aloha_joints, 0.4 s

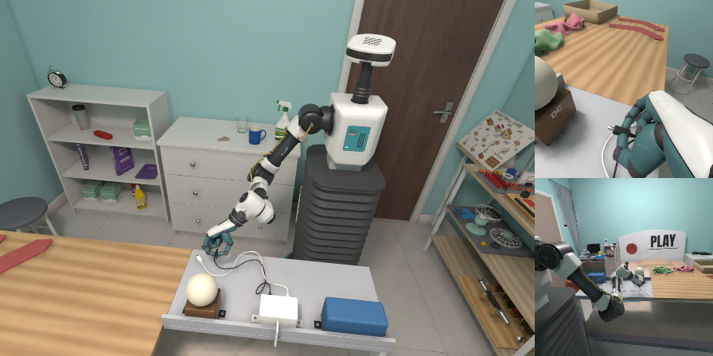R joints 1 34 106 -7 -84 108, 448 -495 67, 48 -1 -88, -3 -100 0, 1, tips 18 35 106, 18 56 108, 6 46 62, -11 43 55, -22 42 51. Torso joints 338. Base. Camera 1124 -328 842, -84 -1 -54, -5 100 6
[0.019, 0.600, 1.852, -0.117, -1.459, 1.890, 0.01, 0.018, 0.035, 0.106, 0.018, 0.056, 0.108, 0.006, 0.046, 0.062, -0.011, 0.043, 0.055, -0.022, 0.042, 0.051, 0.338, 0.000, 0.000, 0.000]

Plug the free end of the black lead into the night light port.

[0.103, 0.537, 1.765, -0.164, -1.468, 1.814, 0.00, 0.018, 0.048, 0.098, 0.022, 0.043, 0.099, 0.006, 0.046, 0.061, -0.011, 0.043, 0.055, -0.021, 0.042, 0.050, 0.338, 0.000, 0.000, 0.000]
